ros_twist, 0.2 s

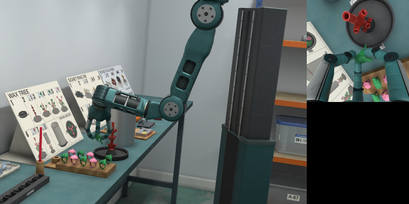R 397 -290 102, -1 -36 -93, 5 93 -36, 23, tips 0 -13 153, 22 12 152, -19 11 153. Base. Camera 567 1388 570, -22 -96 -19, -97 21 8

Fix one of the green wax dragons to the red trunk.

twist: {linear: {x: -0.033, y: -0.022, z: -0.003}, angular: {x: -0.17, y: 0.69, z: 0.54}}
gripper: {position: 0.008}
thumb: {thumb_x: 0.000, thumb_y: 0.000, thumb_z: 0.000}
index: {index_x: 0.000, index_y: 0.000, index_z: 0.000}
middle: {middle_x: 0.000, middle_y: -0.005, middle_z: 0.004}
cmd_vel: {linear: {x: 0.000, y: 0.000}, angular: {z: 0.00}}
